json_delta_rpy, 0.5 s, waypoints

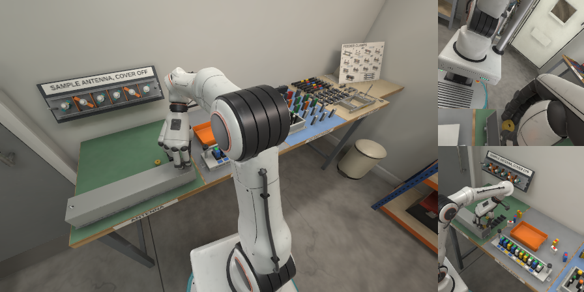R 461 118 106, -1 0 -100, -91 41 1, 17, tips 20 48 176, 34 84 178, 9 88 177, -14 61 80, -31 59 72. Base. Camera 18 131 611, 67 -23 -71, -32 -95 0

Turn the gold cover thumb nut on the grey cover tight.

{"arm": {"position": {"x": -0.1, "y": 0.3, "z": 0.2}, "rotation": {"roll": 0.5, "pitch": -0.1, "yaw": 0.2}, "grip": 0.22, "thumb": {"thumb_x": 0.0, "thumb_y": -7.3, "thumb_z": 0.3}, "index": {"index_x": 0.2, "index_y": 10.4, "index_z": 0.2}, "middle": {"middle_x": 0.0, "middle_y": 7.1, "middle_z": 0.2}, "ring": {"ring_x": 0.0, "ring_y": -2.0, "ring_z": 3.0}, "little": {"little_x": 0.0, "little_y": -1.0, "little_z": 2.0}}, "base": {"forward": 0.0, "left": -0.1, "turn_left": 0.0}}
